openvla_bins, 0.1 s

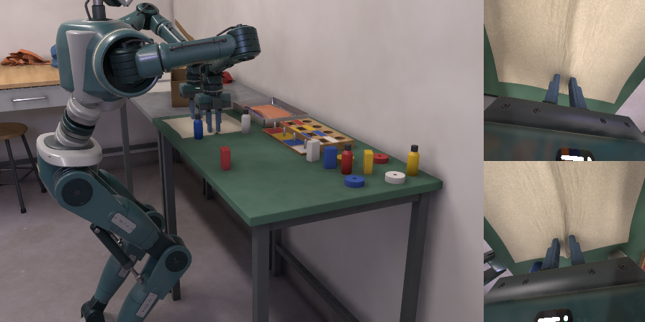R -95 -111 1815, 1 94 35, 93 -14 35, 19. L -167 -169 1978, 1 94 34, -92 14 -36, 18. Base. Camera 1305, -1 -94 -34

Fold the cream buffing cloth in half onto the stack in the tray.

128 128 128 128 128 128 30 128 128 128 128 128 128 31 128 128 128
